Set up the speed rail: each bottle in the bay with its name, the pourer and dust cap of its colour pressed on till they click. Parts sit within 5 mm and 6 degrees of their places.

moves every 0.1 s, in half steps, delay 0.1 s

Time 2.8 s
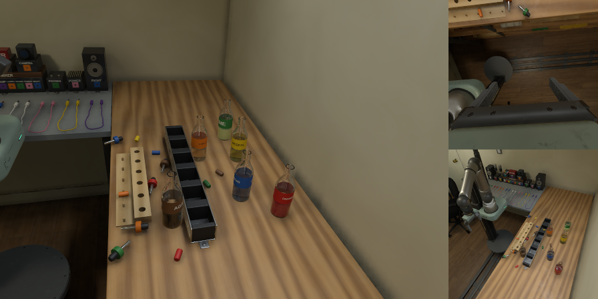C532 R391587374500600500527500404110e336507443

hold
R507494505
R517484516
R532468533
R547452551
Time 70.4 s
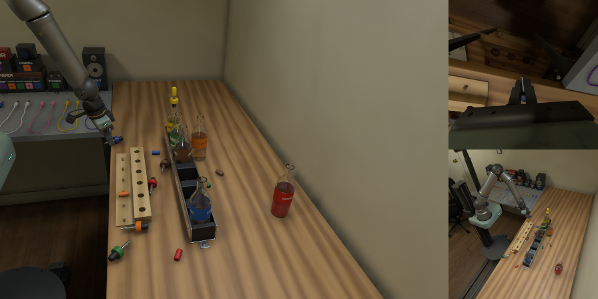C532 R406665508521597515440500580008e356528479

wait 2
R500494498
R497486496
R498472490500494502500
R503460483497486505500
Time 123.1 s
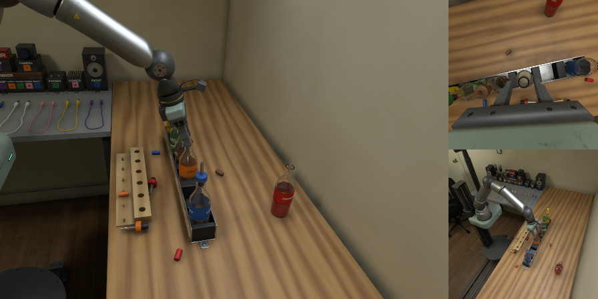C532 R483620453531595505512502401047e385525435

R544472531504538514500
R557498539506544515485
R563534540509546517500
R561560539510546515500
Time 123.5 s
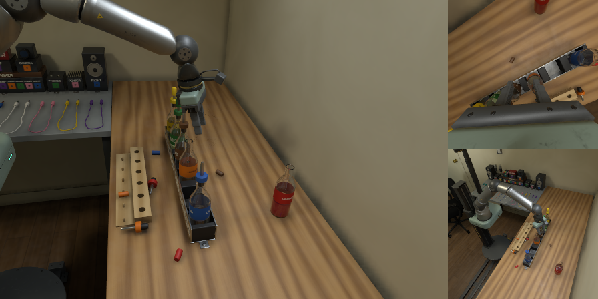C532 R493616460521598502481506402032e392533442

R552578534512546512500
R545586529514548512500
R536588523516546510500
R527586518513540508500
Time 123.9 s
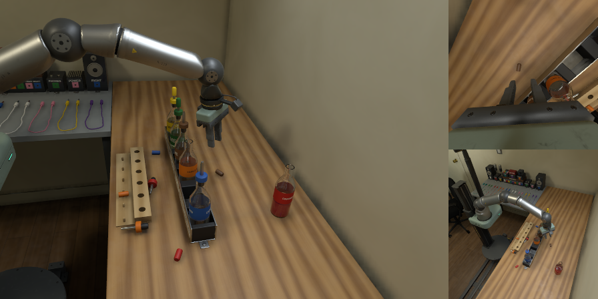C532 R504634467512599505447511416032e408555447

R518570513511530504500
R514556510508520501500
R507534505504512499500
R504520501
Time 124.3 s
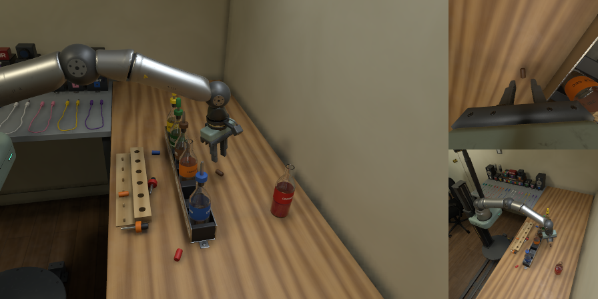C532 R508648470510599510430514430032e415570448

hold
hold
hold
hold
hold
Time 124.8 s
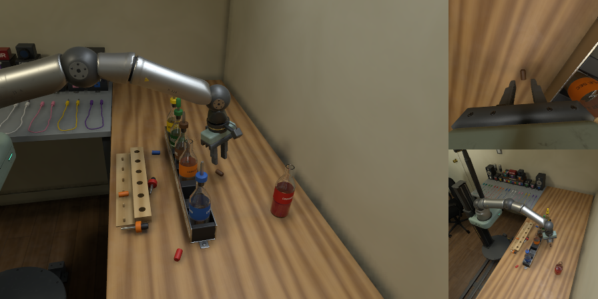C532 R508650470510599510430514430032e415571448

R500512502500500502500
R503526504
R505542505
R505548505
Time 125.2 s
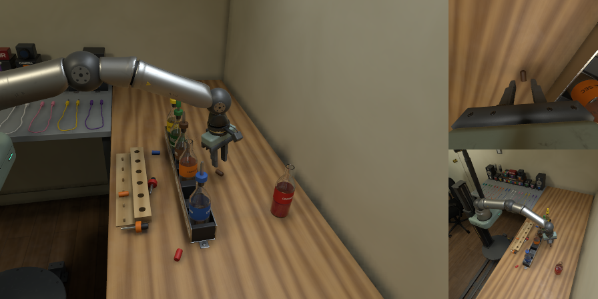C532 R508654471509599510430514430032e416574448

R505548505
R505540503
R504526501
R502516502
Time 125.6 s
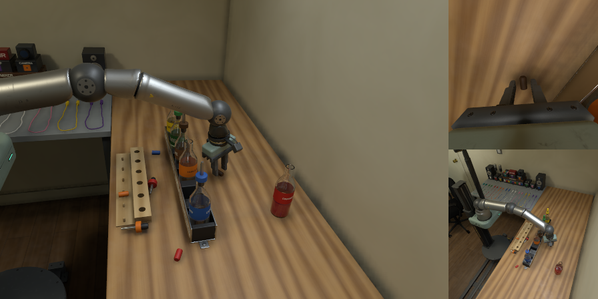C532 R509663472509599510430514430032e418581448

hold
hold
R500500500500502500469
hold
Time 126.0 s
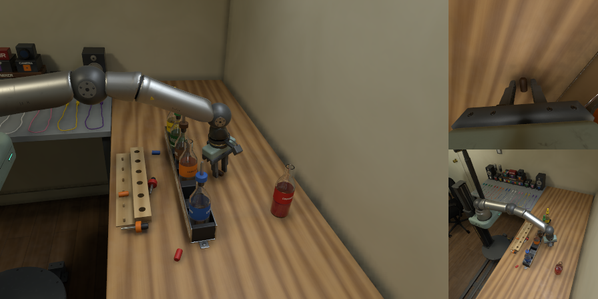C532 R510665472509599510429514431029e418583449

hold
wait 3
R500494500
R500486498500498500500
R500472498498496498500
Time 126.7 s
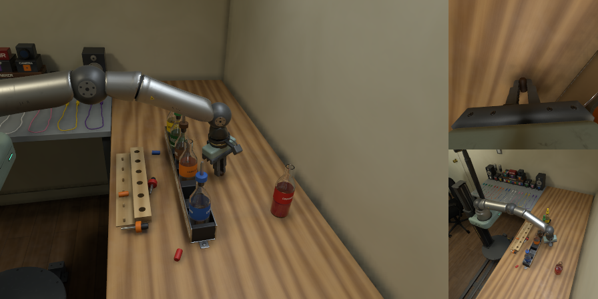C532 R510664472509599510429514431015e418583449

R502458500493492495500
R509444503489482492500
R513432506484472488500
R516424510481462483500
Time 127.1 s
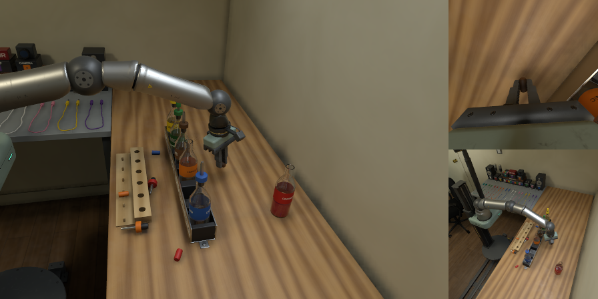C532 R511653472513599505437512423015e417577450

R514418512478456477500
R510418513477454473500
R504420514481452471500
R494420511485450470500
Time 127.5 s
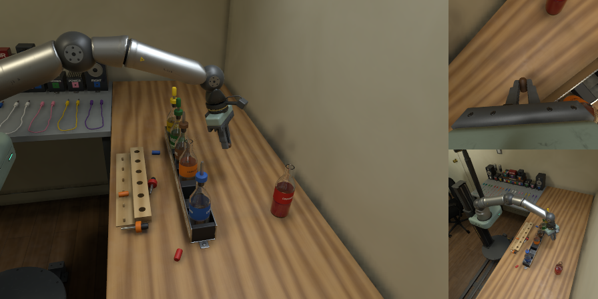C532 R513636475531595497469507405015e410564454

R483420511487452468500
R475420508490456463500
R467424507496460460500
R458430503501468455500
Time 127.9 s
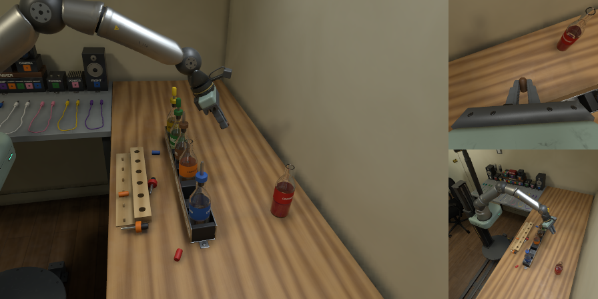C532 R509618477556583505506502400015e397541453

R451434500504476451500
R443440501508482446500
R437448498513488441500
R432458495515490441500
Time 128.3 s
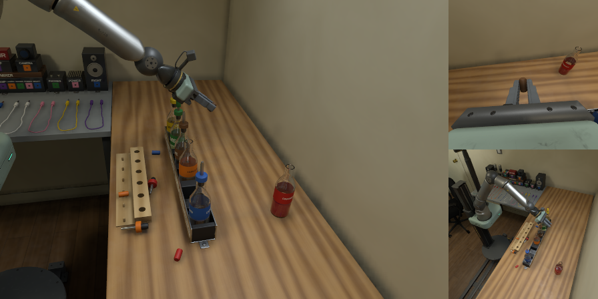C532 R498604477581555520523500403015e378523448

R432466491515492443500
R438486490516492447500
R446504490515492453500
R461520494511494466500
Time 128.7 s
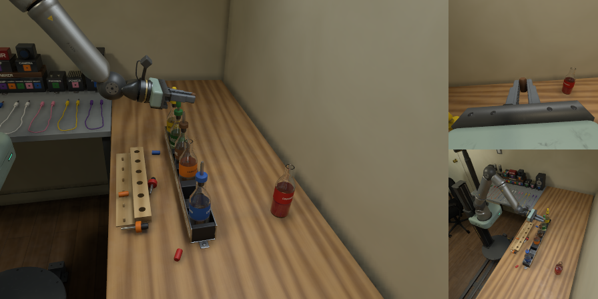C532 R483598475594515530530500405015e369519451

R475526496507498479500
R489524498504498489500
R500518500
R502510500
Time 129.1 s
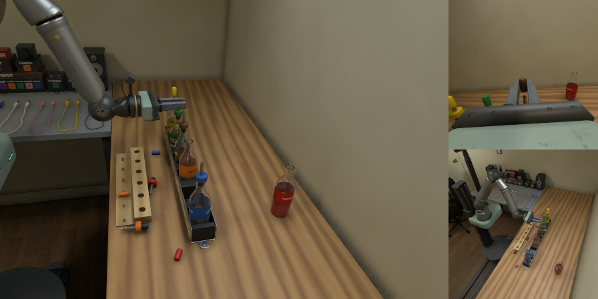C532 R478602474595500532532500405015e376524455

hold
hold
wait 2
R500502500
R500508502498502498500
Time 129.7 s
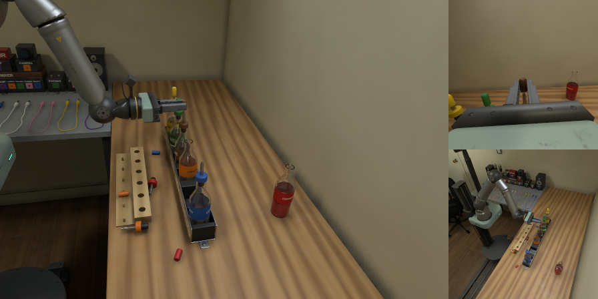C532 R478603474595500532532500405015e377525455

R500514502
R500520502
R500526500
R500528500
